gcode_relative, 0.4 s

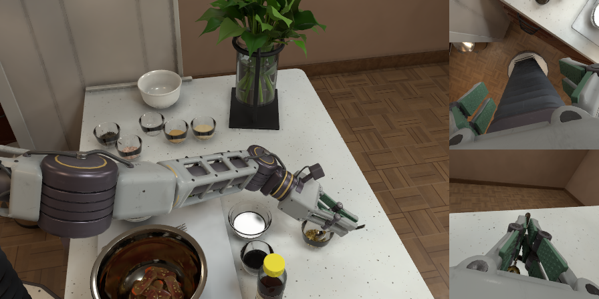R 598 -868 87, 24 -86 -45, -96 -27 0, 6. L 349 -49 347, 0 0 -100, 0 -100 0, 112. Camera -20 -975 851, 60 41 -69, 56 -83 0

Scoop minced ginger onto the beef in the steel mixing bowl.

T1 G91 G1 X-1.1 Y2.9 Z-5.6 A6.3 B2.0 C0.1 S0.0
